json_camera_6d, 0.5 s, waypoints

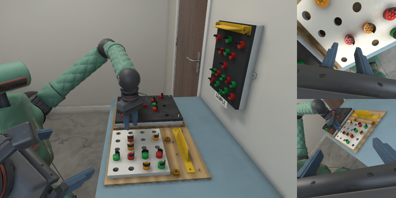R -157 103 380, 34 2 94, 78 55 -29, 110. L -76 112 873, 0 91 42, -67 31 -68, 37. Base. Camera 561, 1 -91 -41
{"right": {"position": [-0.157, 0.103, 0.380], "rotation": [0.520, -0.836, -0.175, 0.783, 0.549, -0.294], "gripper": 0.110}, "left": {"position": [-0.076, 0.112, 0.873], "rotation": [0.745, 0.277, -0.607, -0.667, 0.311, -0.677], "gripper": 0.037}, "base": [0.000, 0.000, 0.000]}

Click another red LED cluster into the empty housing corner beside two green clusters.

{"right": {"position": [-0.157, 0.102, 0.381], "rotation": [0.521, -0.835, -0.175, 0.782, 0.549, -0.293], "gripper": 0.110}, "left": {"position": [-0.079, 0.169, 0.891], "rotation": [0.710, 0.290, -0.642, -0.704, 0.292, -0.647], "gripper": 0.037}, "base": [0.000, 0.000, 0.000]}
